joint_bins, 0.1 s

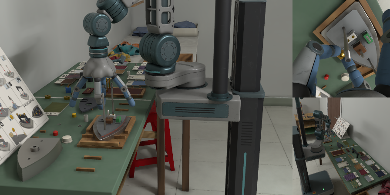R joints -56 14 -9 139 0 49 -54, 331 295 87, 0 0 -100, -11 99 0, 9, tips 0 -14 156, 102 0 154, 0 14 157, -98 0 155. Torso joints 581. Base. Camera -12 1470 493, 15 -94 -31, -99 -15 -2

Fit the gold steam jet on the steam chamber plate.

128 128 133 128 127 123 132 0 128 128 128 128 128 128 128 128 128 128 128 128 128 128 128 128
